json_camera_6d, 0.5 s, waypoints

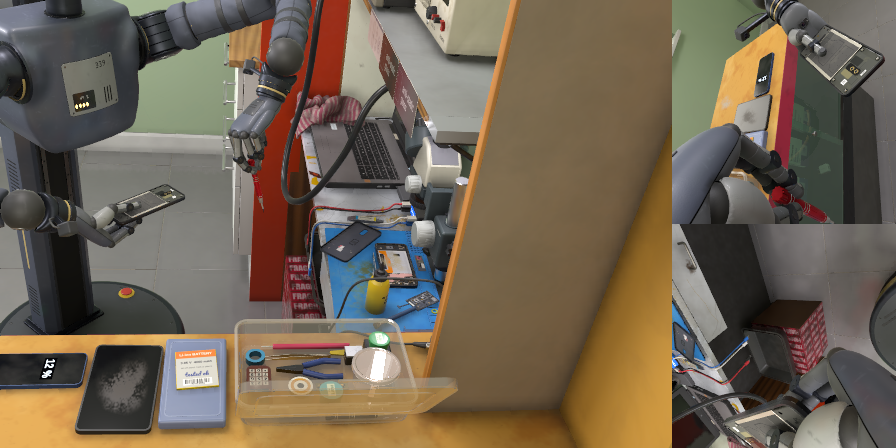R -394 -25 1416, 68 -47 56, 13 83 54, 2, tips 15 36 124, 20 53 125, 4 53 126, -12 50 120, -27 49 109. L -165 -116 1426, 10 89 44, 73 -37 58, 0, tips 15 -38 124, 24 -53 126, 6 -54 125, -10 -43 56, -22 -42 51. Camera 1711, 10 -83 -55
{"right": {"position": [-0.394, -0.025, 1.416], "rotation": [0.723, 0.295, -0.625, 0.129, 0.831, 0.541], "gripper": 0.002, "thumb": [0.015, 0.036, 0.124], "index": [0.020, 0.053, 0.125], "middle": [0.004, 0.053, 0.126], "ring": [-0.012, 0.050, 0.120], "little": [-0.027, 0.049, 0.109]}, "left": {"position": [-0.165, -0.116, 1.426], "rotation": [-0.678, -0.260, 0.688, 0.728, -0.367, 0.579], "gripper": 0.000, "thumb": [0.015, -0.038, 0.124], "index": [0.024, -0.053, 0.126], "middle": [0.006, -0.054, 0.125], "ring": [-0.010, -0.043, 0.056], "little": [-0.022, -0.042, 0.051]}}

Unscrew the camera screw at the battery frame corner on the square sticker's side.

{"right": {"position": [-0.364, -0.040, 1.447], "rotation": [0.723, 0.295, -0.625, 0.130, 0.830, 0.542], "gripper": 0.000, "thumb": [0.018, 0.065, 0.111], "index": [0.019, 0.032, 0.115], "middle": [0.004, 0.049, 0.124], "ring": [-0.011, 0.046, 0.118], "little": [-0.027, 0.049, 0.109]}, "left": {"position": [-0.230, -0.161, 1.409], "rotation": [0.069, -0.531, 0.844, 0.990, 0.142, 0.008], "gripper": 0.000, "thumb": [0.016, -0.052, 0.119], "index": [0.022, -0.045, 0.123], "middle": [0.005, -0.048, 0.122], "ring": [-0.010, -0.043, 0.056], "little": [-0.021, -0.041, 0.051]}}
